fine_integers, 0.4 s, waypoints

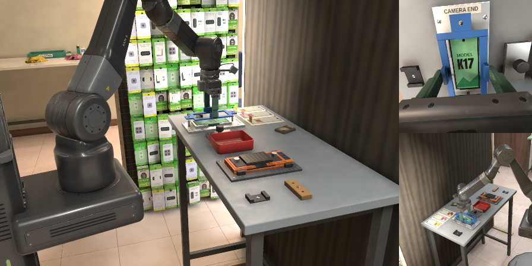R 545 210 62, 0 0 -100, -18 -98 0, 82. Base. Camera -44 -893 439, 41 84 -35, 89 -45 -3
54498,20985,6159,31284,-2838,13,8208,0,0,0

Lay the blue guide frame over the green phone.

54408,20806,6159,31283,-2746,38,7850,-3,-15,-14
